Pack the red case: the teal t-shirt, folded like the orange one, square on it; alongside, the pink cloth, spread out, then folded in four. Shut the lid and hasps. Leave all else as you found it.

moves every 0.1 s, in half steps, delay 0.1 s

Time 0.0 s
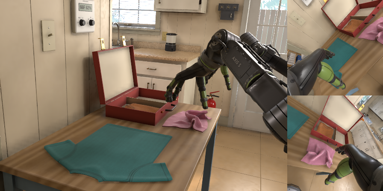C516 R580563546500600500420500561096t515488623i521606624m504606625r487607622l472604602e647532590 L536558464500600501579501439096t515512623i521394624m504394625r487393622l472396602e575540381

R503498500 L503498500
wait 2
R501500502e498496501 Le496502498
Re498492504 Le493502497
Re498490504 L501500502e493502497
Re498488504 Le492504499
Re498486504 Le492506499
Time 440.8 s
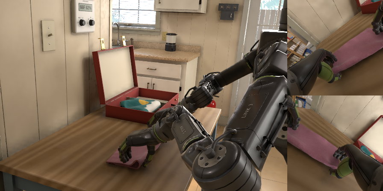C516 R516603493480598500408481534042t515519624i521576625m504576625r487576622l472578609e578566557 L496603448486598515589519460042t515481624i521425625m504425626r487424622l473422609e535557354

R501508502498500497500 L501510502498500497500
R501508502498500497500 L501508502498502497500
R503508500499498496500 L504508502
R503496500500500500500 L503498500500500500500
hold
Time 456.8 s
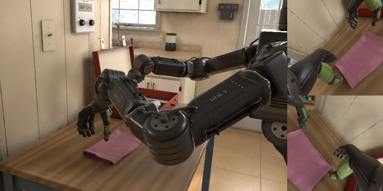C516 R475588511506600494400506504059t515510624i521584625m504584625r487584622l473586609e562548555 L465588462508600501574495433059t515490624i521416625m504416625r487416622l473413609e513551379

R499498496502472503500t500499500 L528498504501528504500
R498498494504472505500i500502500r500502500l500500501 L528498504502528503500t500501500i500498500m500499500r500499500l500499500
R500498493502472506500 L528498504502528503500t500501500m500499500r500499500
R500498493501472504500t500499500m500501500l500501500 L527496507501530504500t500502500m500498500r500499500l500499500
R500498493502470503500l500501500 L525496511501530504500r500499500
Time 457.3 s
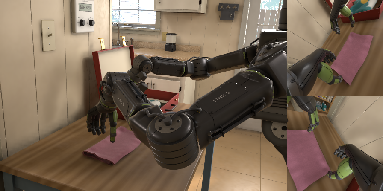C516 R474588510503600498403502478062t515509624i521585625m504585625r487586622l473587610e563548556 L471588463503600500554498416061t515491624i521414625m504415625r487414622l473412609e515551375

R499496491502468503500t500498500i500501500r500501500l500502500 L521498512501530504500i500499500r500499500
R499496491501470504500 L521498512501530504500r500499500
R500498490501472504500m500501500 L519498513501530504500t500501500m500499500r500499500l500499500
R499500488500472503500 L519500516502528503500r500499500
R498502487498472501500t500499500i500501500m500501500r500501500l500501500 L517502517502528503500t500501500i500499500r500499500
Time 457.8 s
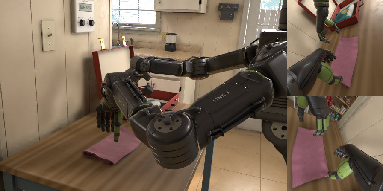C516 R473588507500600500413500451064t515507624i521586625m504586625r487587622l473589609e562547555 L476588466499600500528501404064t515493624i521414625m504413625r487413622l472410609e515551375

R497504485498472501500 L518504519501526504500
R497504482498474501500t500499500m501501500 L518504519501526504500t500501500m500499500r500499500
R497506482498474501500 L520506520502526503500
R496506481498474501500t500499500i499501500m500501500r501501500l500501500 L518506522502526503500t500501500i500499500r500499500l500499500
R496508481498476501500 L516508523502524503500
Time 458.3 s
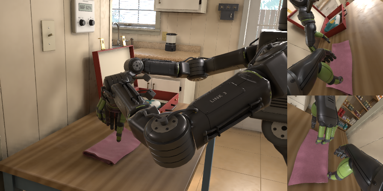C516 R471590502499600498429498430066t515506624i521587625m504587625r487588622l472590609e559547550 L481590472496600503503503400066t515494624i521413625m504412625r487412622l473410609e514553379

R496508481500478503500t500499500i500501500m500501500r500501500 L516508523502524503500t500501500m500499500r500499500
R496508481500478503500 L516508523501522504500
R496508481498478501500t500499500i500501500r500501500 L515508524501520504500t500501500i499499500
R496506481498480501500 L514508522501520502500
R497506482498482501500m500501500l500502499 L512508521501518502500t500501500i500499500m500499500r500499500l500498499
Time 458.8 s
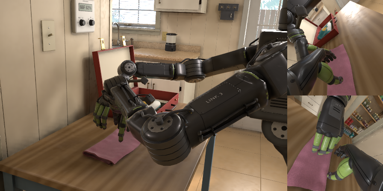C516 R469593497498600497445496416068t515505624i521588625m504588625r488589622l472590609e554547542 L484593478493600505481504402068t515495624i521412625m504412625r487411622l473410609e513555384

R498506484500484500500 L511506519502516503500
R498506487500486500500 L510504517502516503500
R498504487498488501500 L511504515501514502500l499497499
R502502489498488501500 L509504513500510503500
R504500495
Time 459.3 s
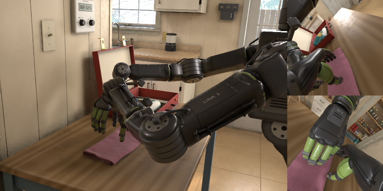C516 R468595492499600495458495410069t515505624i521589625m504589625r488589622l473588609e550546534 L486595482492599508467505406069t515495624i521411625m504411625r487410622l473412609e512556389

L502498503500502500500
hold
hold
R506512501501500502500 L505510504
R508524501 L508522504501500502500
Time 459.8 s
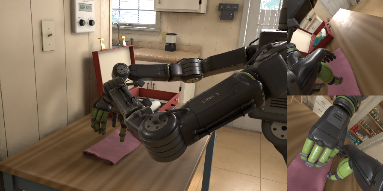C516 R468596492498600496459495409069t515505624i521589625m504589625r488589622l473588609e549545533 L487596483492599508465505406069t515495624i521411625m504411625r487410622l473411609e512557391

R508530501 L510528503
R507526503 L507526503
R507514500 L505516504
R506502501 L504504502
hold
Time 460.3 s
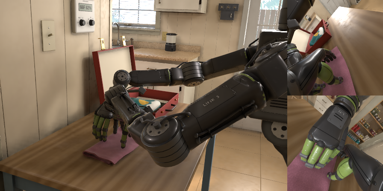C516 R469602491498600496459495409069t515505624i521589625m504589625r488589622l473588609e551549532 L488602484491599508465505406069t515495624i521411625m504411625r487410622l473411609e513559391

hold
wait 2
R503500500 L503500500
R503502500 L503504500
R503504500e495492496 L503506500
R503506500502500499500e496492498 L503506500500500503500e498494501
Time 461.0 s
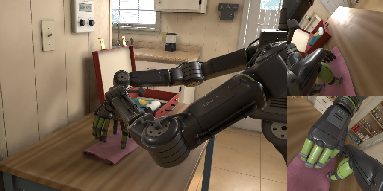C516 R469603492498600496459495409069t515505624i521589625m504589625r488589622l473588609e551549532 L488603484491599508465505406069t515495624i521411625m504411625r487410622l473411609e514560391

R504504502e496494495 L503506500e497496500
R506506501e496496495 L503506500
R504506502e496496495 L502508499
R503496500t500499500m499500501e499500496 L503496500t501501500
R503494500
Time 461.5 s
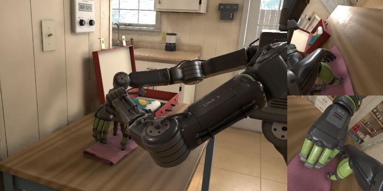C516 R469605492498600497459496409069t515505624i521589625m504589625r488589622l473588609e550547532 L488604484490599508465504406069t514495624i521411625m504411625r487410622l473411609e513559390

hold
Rm500501500
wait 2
Rt501499500 L503500500
R504500502 L501502502
R504502502 L501504502t502501500
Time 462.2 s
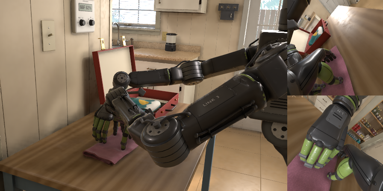C516 R469604492498600497459496409069t515505624i521589625m504589625r488589622l473588609e550548532 L488604484490599508465504406070t515495624i521411625m504411625r487410622l473411609e513559390

R503502500
R503502500 L503504500
R503502500
R503504500t500503500i500498500m500499500r500494500l499497500 Lt501497500i500503500m500501500r500507500l499504500
Rt500511500i500494500m500497500l499497500 L502504499t501489500i500506500m500503500l499504500
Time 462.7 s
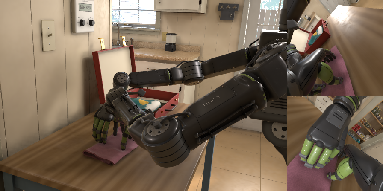C516 R469605492498600497459496409069t515505624i521589625m504589625r488589622l473588610e550548531 L488604484490599508465504406070t515496624i521411625m504411625r487411622l473411609e513560391

Rt501519499i500490500m500495499l499498499 Lt501482499i500510500m500505500l499503500
Rt501519499i500490500m500495500r500497500l499501498 L503506500m500505500r500503500l499500499
Ri500492500m500494500r500495500l500497498 Lt501488499i500507500m500505500r500505500l499502498
R503504500t500506499i500494499m500494500r500492500l500494499 L504504502t501495500i500506500m500505500r500507500l499503498
Rt500502500i500496500 Lm500504500l500504499
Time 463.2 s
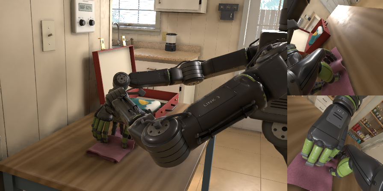C516 R469605492498600497459497409042t516523623i521578625m504582625r488580622l473581609e550548531 L488605484490599508465504406046t515480623i521420625m504418625r487420622l473420611e513560391

Rt499496500i500499500m500499500r500499500l500500501 Lt501502501i500501500m500501500r501500500l500499499
Rt499490501i500504500m500503500r500505500l500504500 Lt500507501i500496500m500498500r500495500l500495500
Rt499488501i500506500m500504501r500507500l500505500 Lt500509500i500495500r500493500l500493499
Rt499488501i500507500l500505500 Lt501510500i500495500m500498500
Rt499489501m499503501 Lt501510500i500496500
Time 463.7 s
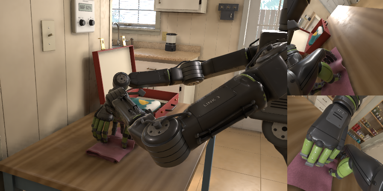C516 R469605492498600497459496409049t515517624i521580625m504582625r488582622l473582609e550548531 L488604484490599508465505406050t514484624i521419625m504418625r487418622l473416609e513560391

Rt500491500i501503500l500502500 Lt501508501
Rt500492500 L502506499t502507501i500497501
Rt500497500r500498500l500499500 Lt502503501i500500501m500502501r500502500l500502500
Rt500507500i500497500m500499500r500494500l500494500 Lt501498500i500502500m500501500r500506500l500506500
Rt501515499i499493500m500496499 L502506499t501490499i500506499m500502500
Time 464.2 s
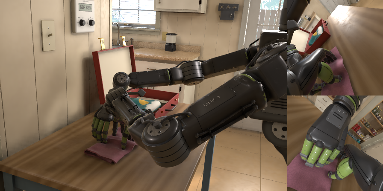C516 R469605492498600497459496409059t515510624i521584625m504583625r488582622l472584609e550548531 L488604484490599508465504406057t514489624i521417626m504418625r487418622l473416609e513560391

Rt501522497i499489499m500494499 Lt502482498i500509499m500503499
Rt501521497i500489499m500494499r500498500l500498500 Lt502478497i500511499m500505499r500502500
Rt501513498i500491500m500494500r500496500l500496500 Li500509499m500506499r500504500l500503500
Rt500504500i500495500 Lt501493499i500507499m500506500r500506500l500506500
R506502501t500496501i500499500m500499500r500499500l500499500 Lt501501501i500504500r500507500l500507500
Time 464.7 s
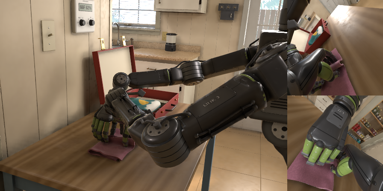C516 R469605492498600497459496409027t516532622i521572625m504575624r488575622l472577609e550548531 L487605484490599508465505406028t515469622i521428624m504424624r487425622l473422609e513560391

R506504501500502500500t499488502i500504500m500502501r500503500l500502500 Lt500504502r500505500l500506500
Rt499486502i500505501m500503501r500504500l500504500 L503506500t500504502i500501501m500501501r500504500l500504500
Rt499486502i500505501 Lt500504501m500501500r500503500l500503500
Rt499488502i500504501m500503501 Lt500504501m500502500r500503500l500503500
Rt500489501i500504500 Li500501500m500502500
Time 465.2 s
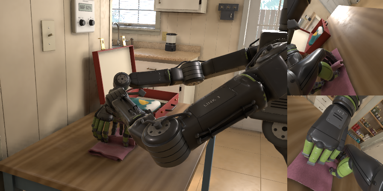C516 R469605492498600497459496409040t515521624i521576625m504576625r488578622l472580609e550548531 L488605484490599509465505406026t515470623i521430625m504428625r487432622l473430609e513560391

Lt500504501r500502500
Rt500494500i501500500m500499500r500498500l500498500 Li501500500r500501500
Rt500502500i500498500r500494500l500494500 Lt500506501i500498500m500499500r500497500l499497500
R504504502t501511499i500495500m500497500 Lt500509501i500496500m500497500r500492500l499492500
Rt501519497i500491499m500496499 Lt500510501i500495500m500496500r500491500l500491500
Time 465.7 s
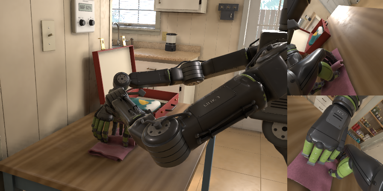C516 R469605492498600497459496409045t515516624i521577625m504577625r488574622l472576609e550548531 L488605484490599509465505406028t515472623i521430625m504429625r487432622l473430609e513560391

Rt501520496i500491498m500495498 Lt501510502i500494501m500496501
Rt501511498i500493499m500495499r500497500l500497500 Lt501510501m500497501
R503504500t500501500i500497500r500496500l500496500 L503506498t501510501i501496501
Rt500497502m500498501r500496500l500496500 Lt501510501
Rt499496501i500499500r500497500l500497500 L503506498t502508501i501497500m500499500
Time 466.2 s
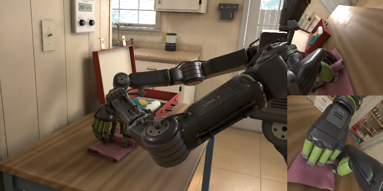C516 R469605492498600496459496409022t516533622i521569625m504571624r488569622l472571609e550548531 L488604484490599509465505406041t514480624i521425626m504424625r487425622l473423609e513560391

R504504502t499496501r500497500l500497500 Lt502507501
R504506502r500498500 Lt502499500i500501500m500501500r500506500l500506500
Rt499495501i500501500m500500501r500502500l500502500 Lt502490498i500506499m500503499
Rt499492502i500503501m500502501r500506500l500506500 Lt502482497i500510499m500505499
Rt499490502i500504501m500503501r500508500l500508500 Lt502480496i500511498m500505499
Rt499490501i500505500m500504500 Lt502487498m500504500r500502500l500502500
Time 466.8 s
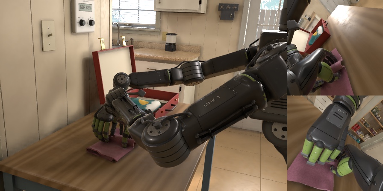C516 R469605491498600496459496409026t516529623i521569625m504570625r488568622l472570609e550548531 L488605484490599508465504406032t515475623i521428625m504427625r487430622l473428609e513560391

Rt499490501i500504500 Lt501496500i500505500m500504500r500504500l500504500
R504504502t499490501i500504500m500503500 L503504500t500502501i500502500r500504500l500504500
Rt500491501i500503501 L503506500t500504501r500504500l500504500
Rt500499500i500501500r500495500l501495500 Li500501500
Rt501509499i500496500m500498500 Lt500506502i500499501m500499501r500499500l499499500
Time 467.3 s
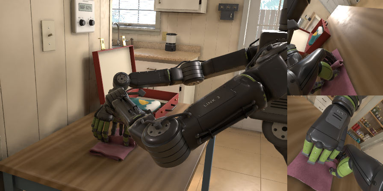C516 R469605491498600497459496409038t515521624i521574625m504574625r488574622l472576609e550548531 L488605484490599509465505406018t515466622i521434624m504432624r487435622l473433609e513560391

Rt501517497i500492499m500496500 Lt500509502i500496501m500497501r500494500l499494500
Rt501521495i500490498m500495499 Lt500511502i500494501r500493500l500493500
Rt501514496m500495499r500498500l500498500 Lt501511502i500494501m500496500
R506504501t500504499i500496499r500497500l500497500 Lt501510502i500494501
Rt499498501i500499500m500498500 Lt501509502
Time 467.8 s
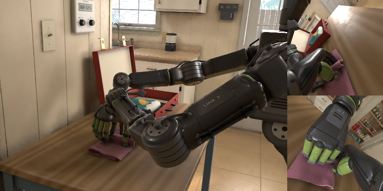C516 R469605492498600497459496409017t516537621i521568624m504571624r488569622l473571609e550548531 L488605484490599509465505406027t514473623i521431625m504430625r487429622l473427609e513560391

R504504502t499496502i500500501m500499501l500498500 Lt501509502i500496501
Rt499495502r500499500 Lt501508501m500499501
R503506500r500498500l500498500 L503506498t502508501m500500501
Lt501500500i500501500r500505500l500505500
R504506502t499495501i500501500r500501500l500501500 Lt502492499i500504499m500502499
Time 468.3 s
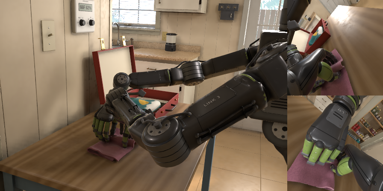C516 R469605491498600496459496409020t516533623i521567625m504569625r488565622l473567610e550548531 L488604484490599509465505406036t514478625i521428626m504428626r487428622l473427609e513560391

Rt499493501i500502500r500504500l500504500 Lt502485497i500507498m500503498
Rt499492501r500505500l500505500 Lt502483496i500508498
R504504502t499494502i500500501m500498501r500502500l500502500 L503506500t502484495i500509498m500504499r500501500
Rt499495501i500503501m500501500r500499500l500499500 Lt502488497i500508499r500501500l500501500
Rt500502500i499500500m500499500r500495500l500495500 L503504500t502493498m500503500r500502500l500502500
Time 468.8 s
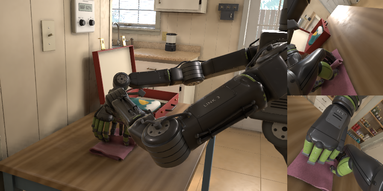C516 R469605491498600496459496409024t515529624i521567625m504568625r488569622l473571610e550548531 L488605484490599509465505406013t515462621i521435624m504432624r487433622l473431609e513560391

R505506504t500508498i500497499m500498499r500495500l500495500 Lt501497499i500504499r500502500l500503500
Rt500507499 L502506499t501500501i500503500r500503500l500503500
Rt500505499 Lt501502501i500501500
Rt500501500i500499500m500499500 Lt500504502m500500501
Rt500499500 L502508499t500504501r500502500l499501500
Rt500502500i500498500m500498500
Rt500508498i500495499m500497499 Ll500501500
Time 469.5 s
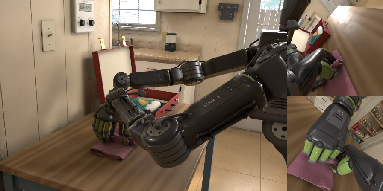C516 R469605492498600497459496409020t516532623i521567625m504568625r488563622l473566610e550548531 L488605484490599509465505406014t515463622i521436624m504434625r487437622l472435609e513560391

Rt501514496i500492498m500495499r500499500l500499500 L502506499t501500500i500502500m500501500
Rt501516495i499491498m500495499 Lt501493498i500505499m500502499
Rm500495499l500499500 Lt502488496i500508498m500504499
Rm500495499r500499500l500499500
Rt500512496i500492498m500494499r500498500l500498500 Lt502489496l500501500
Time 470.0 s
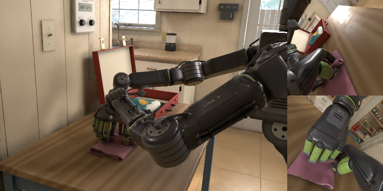C516 R469605492498600496459496409012t517538622i520564625m504566624r488563622l472564610e550548531 L488605484490599509465505406010t515461622i521437624m504435624r487438622l473436609e513560391

R504506502 Li500508498m500503499r500501499
Ri500492498 Lr500502499
Ri500491498r500499500l500499500 L503508498t502489496
Rt500513495m500494498 Ll500501500
Rr500499500l500499500 Li500509498
hold
R504504502
Lm500503499
R504506502 Lt502488496r500502500
L503506498
Ll500501500
L503508498m501503500
Li499510497
Lm500504499
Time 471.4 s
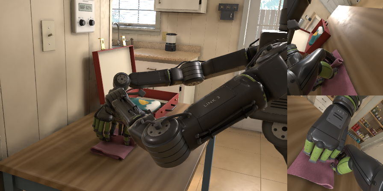C516 R469605492498600496459496409010t517538622i521563625m504565625r488560622l472562610e550548531 L487605484490599509465505406008t515460622i521437625m504437625r487440622l473439609e513560391

Lt502488496r500502500l499501500
hold
Ll500501500
Lt502487495
R504502502 L502504499
R504496502 L502498499
R504488502 L503490500
R504480502r500499500l500499500 L503482500i500510497
R506474501 L503476500
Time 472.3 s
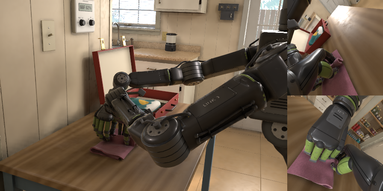C516 R469604492498600497459496409010t517538622i521563625m504564625r488560622l472562610e550548532 L487604484491599508465505406007t515460622i520438625m504438624r487441622l473440609e513560391

R504470499m500494499 L503470500
R503466500 L503468500499502498500i500510497
R503464500500498500500t500514495i499491497 L503466500
R503462500 L502462503m501504499
R503460500 L502460503
